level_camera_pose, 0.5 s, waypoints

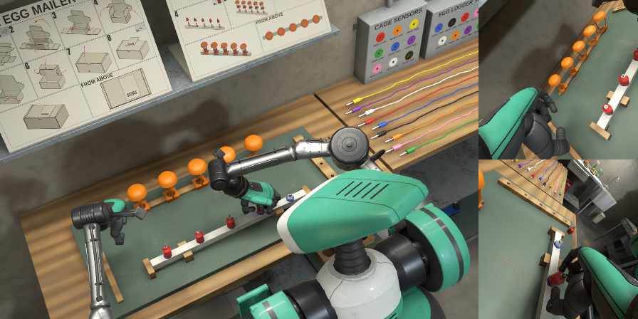R -46 1240 1014, -1 100 -1, 97 1 23, 17, tips 17 25 107, 17 69 108, 7 44 67, -10 41 59, -22 40 54. L -391 1125 876, 0 100 0, 3 0 -100, 17, tips 17 -25 106, 17 -70 108, 6 -44 74, -10 -40 66, -21 -39 59. Base. Camera 1306, -6 71 70, 100 9 0
R488810503499600499597501523017t500500500i500500500m500500500r500500500l500500500 L402781469500600500503500400017t500500500i500500500m500500500r500500500l500500500 B500500500

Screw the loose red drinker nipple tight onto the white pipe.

R489809503499600499579501562016t500501500m500500507r500499507l501499504 Lr500500499
